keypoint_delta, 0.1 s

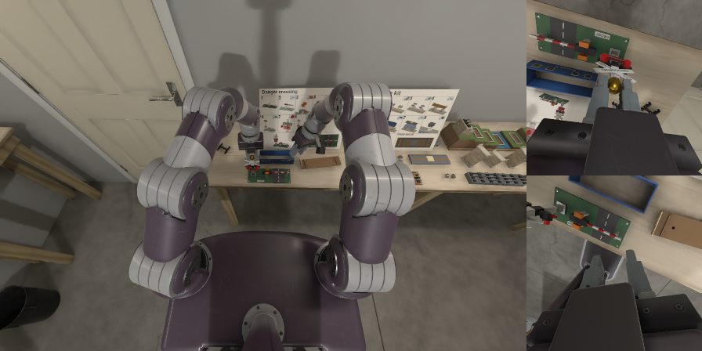R 139 694 506, -24 97 0, 83 21 51, 33. L -48 707 495, -1 100 -2, -100 -1 -5, 19. Base. Head 0 60. Camera 874, 0 87 49, 100 0 0

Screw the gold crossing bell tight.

R500500499 L500497500486500500516500501 B500500500 E501499
